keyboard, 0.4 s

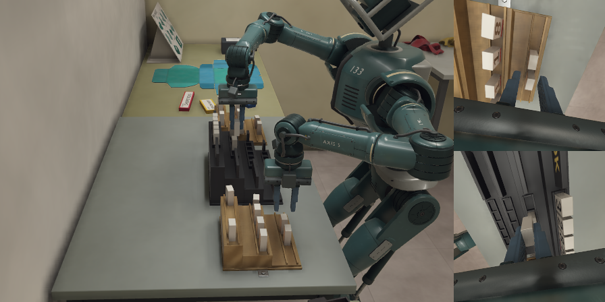R 40 577 1327, 0 100 1, -100 0 -4, 15. L 155 657 1011, 0 100 0, 100 0 -2, 30. Base. Camera 758, 1 45 89, 100 -2 0

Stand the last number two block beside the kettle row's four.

R> a3 f9 s17 x15 L> d7 f10 s25
